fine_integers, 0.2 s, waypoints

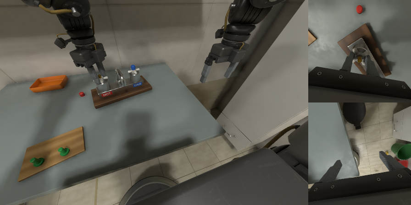R 399 -376 118, 0 0 -100, 0 -100 0, 110. L 559 75 105, 0 0 -100, 83 -55 0, 33. Base. Head -18 45. Camera 127 -25 342, 67 -22 -71, -31 -95 0
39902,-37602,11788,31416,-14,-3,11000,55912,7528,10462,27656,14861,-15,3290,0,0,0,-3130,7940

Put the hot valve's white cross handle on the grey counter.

39899,-37600,11791,31415,-14,1,11000,55927,7516,11896,27646,14863,-17,1888,7,0,0,-3130,7940
